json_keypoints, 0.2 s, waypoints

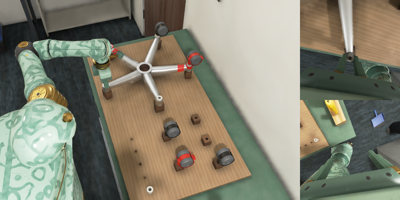R 331 -246 305, 0 0 -100, 0 -100 0, 110. L 276 490 109, 1 1 -100, 17 -99 -1, 22. Base. Camera 324 -441 1189, 10 60 -80, 99 -15 1
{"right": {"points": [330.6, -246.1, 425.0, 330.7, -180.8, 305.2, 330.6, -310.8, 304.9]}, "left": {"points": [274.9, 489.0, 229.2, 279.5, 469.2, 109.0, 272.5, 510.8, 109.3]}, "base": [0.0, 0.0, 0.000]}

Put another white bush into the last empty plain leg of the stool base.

{"right": {"points": [331.8, -243.8, 425.6, 331.8, -178.8, 305.6, 331.8, -308.8, 305.6]}, "left": {"points": [276.1, 491.0, 229.3, 281.5, 459.6, 109.2, 270.7, 522.9, 109.3]}, "base": [0.0, 0.1, 0.000]}
